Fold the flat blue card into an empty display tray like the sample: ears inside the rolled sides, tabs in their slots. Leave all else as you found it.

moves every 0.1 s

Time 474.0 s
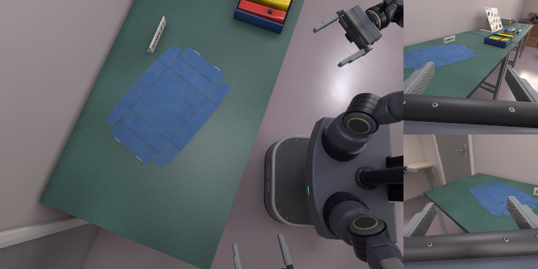C579 R584687348414507450450501587110e673662313 L532696220481507598598502519110e612661180

hold
R500498500 L501498500
R500493500e500494500 L501493500e500494500
R501487500e500487500 L500487500e500487500
R501481501e500480500 L500481500e499481500
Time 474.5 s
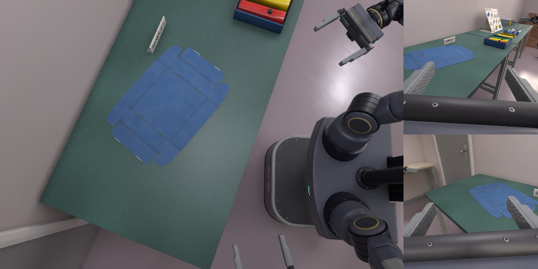C579 R584684348414507450450501587110e673660312 L532694220481507598598502519110e612658180

R501477500e500479500 L500476500e501478500
R500473500e501478499 L501472500e502477501
R501473500e501479499 L501473500e502478501
R501477501e500478500 L501477501e500478500
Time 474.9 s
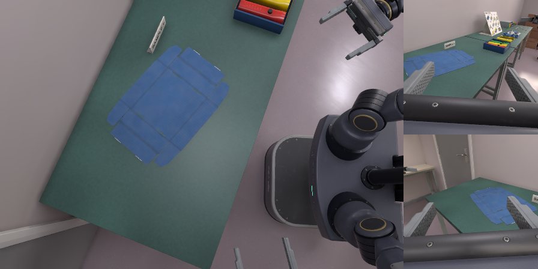C579 R584674348414507450450501587110e673652312 L532683220481507598598502519110e613649181

R501479500e500477500 L500479500e499478500
R500479500e500477501 L500479500e499478500
R500477500e500478500 L500477500e500478500
R500477500e500478500 L501477500e501478500
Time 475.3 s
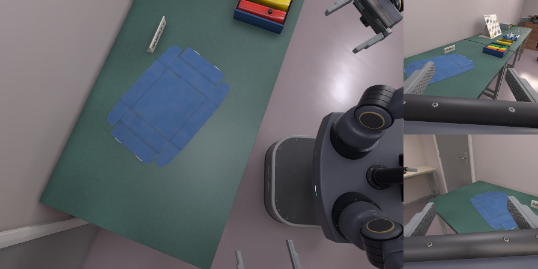C579 R584665348414507450450501587110e673642312 L532675220481507598598502519110e613640180

R501477500e500478500 L501477500e501478500
R501478500e500478500 L501478500e500478500
R501478500e500477500 L500478500e499478500
R500479500e500477500 L500478500e499478500
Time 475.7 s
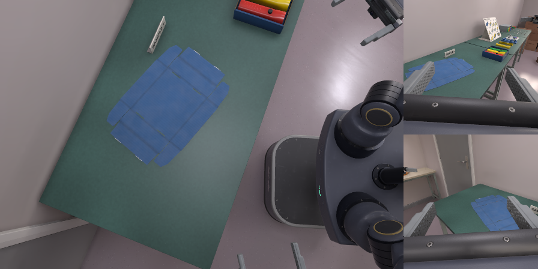C579 R584656348414507450450501587110e673633312 L532665220481507598598502519110e613631180

R500478501e500477500 L500477500e500478500
R500478501e500478501 L501478501e500478500
R501478500e500478500 L501478501e500478500
R501482500e499478501 L501482500e499479499
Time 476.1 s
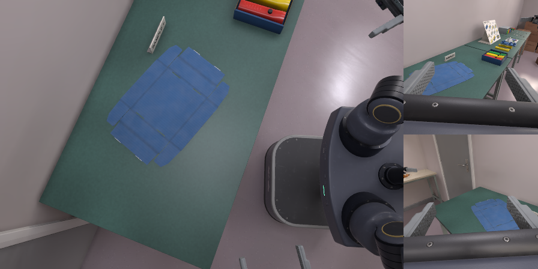C579 R584647348414507450450501587110e673624312 L532656220481507598598502519110e613622180

R501487500e499481501 L500487500e498482499
Re499489501 L500494500
hold
hold
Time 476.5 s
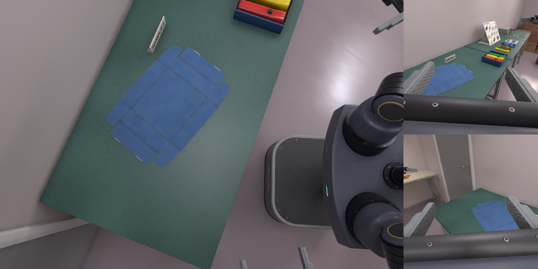C579 R584644348414507450450501587110e673619313 L532653220481507598598502519110e612617180

hold
hold
hold
B502503495
L501499500 B505509484
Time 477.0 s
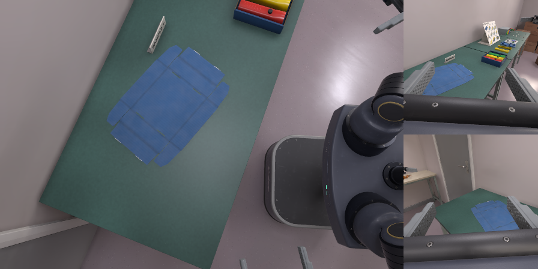C579 R584644348413507451451501587110e673619312 L531653220482507598598502518110e612617180

B510518470
B515525457
B520532445
B523537435
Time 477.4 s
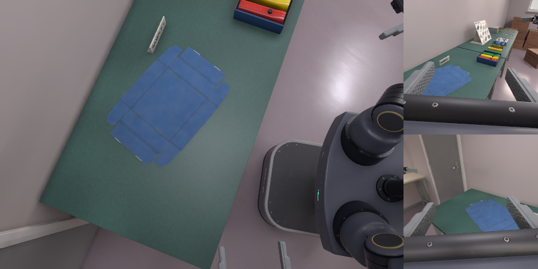C579 R589644345408507463463501593110e672619300 L519653225494507600600502505110e596617175

B526541429
B528544423
B529545421
B529545421
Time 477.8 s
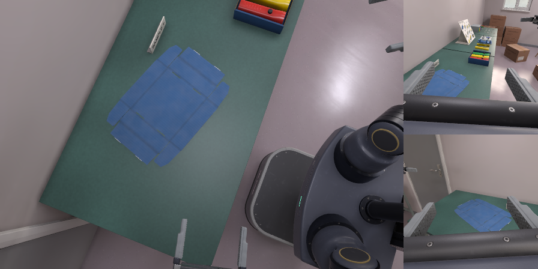C579 R595644339402507484484501599110e666619277 L501653236516507598599502484110e567617171

B529545421
B526541428
B523536436
B520531445
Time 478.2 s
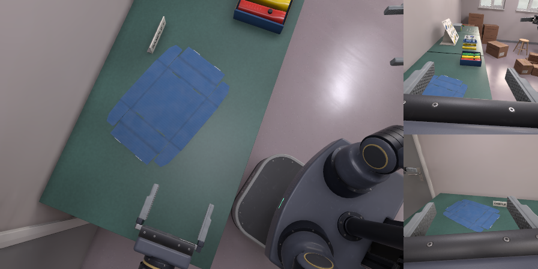C579 R599644332400507504504501600110e656619256 L486653251536507593593502464110e536617174

B515525456
B510518470
B506510484
hold
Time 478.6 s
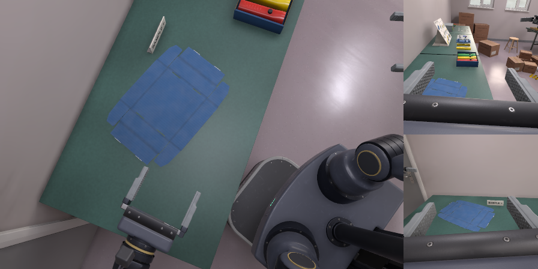C579 R600644329401507511511501599110e650619248 L481653257543507590590502457110e523617177

hold
hold
hold
hold
hold
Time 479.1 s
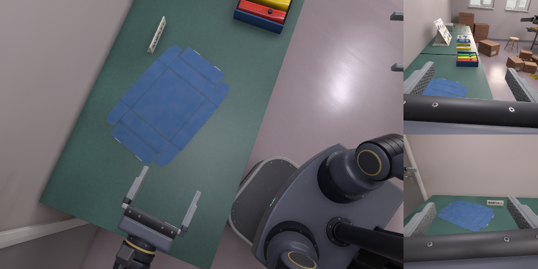C579 R600644329401507511511501599110e650619248 L482653257543507590590502457110e523617177

hold
R493504501500500499460 L498503503499499500460
R485509502500499497460 L496507507497498500460
R475514503500498495460 L493512512495496501460
R470517503500498495500 L491515515495495501500
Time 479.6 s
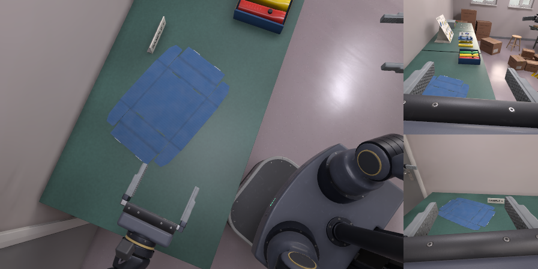C579 R594647330401511510510501600096e650618250 L480656259540510591592501460108e522618178

R462522504500498495460 L489520518494495501460
R457525505500498494460 L488522520494495501460
R453527506500498494460 L486523522494495501460
R454526505500499494460 L486523522494495501460
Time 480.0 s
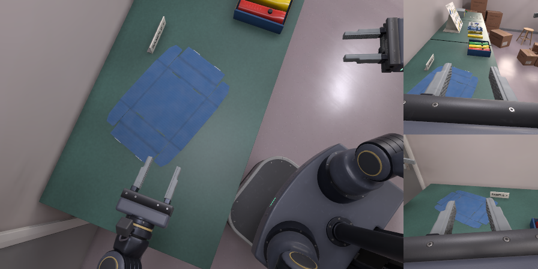C579 R577657333402519507507500600039e650616258 L475665267533518592594499466050e517619181

R454526505501499494461 L487523521494495501460
R455526505501499494500 L487523521494495501464
R455526505500498495500 L487523521494495501500
R454526506500498495500 L486523521494495501500
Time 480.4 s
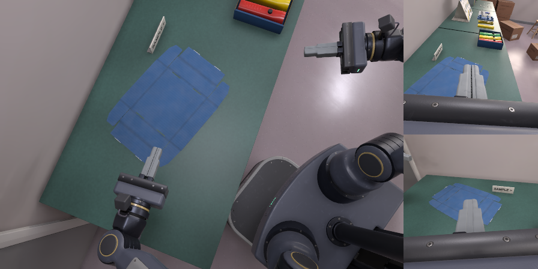C579 R558668335404527504504499600000e647614272 L469674277527526593596497473000e511621185

R454526506500498494500 L486522521494495501500
R455526505500499494500 L487522521494495501500
R454526505501499494500 L487523521494495501500
R454527506501499494500 L487523521495494501500
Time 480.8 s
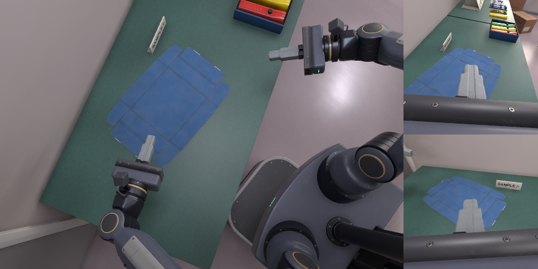C579 R539679338406535502502499600000e640614291 L464684286520535592598497479000e506624191

R453526506500498495500 L487523521495494501500
R454525506500498495500 L487522521494495501500
R454526506500499495500 L486522521494495501500
R454526506501499494500 L486523521494495501500
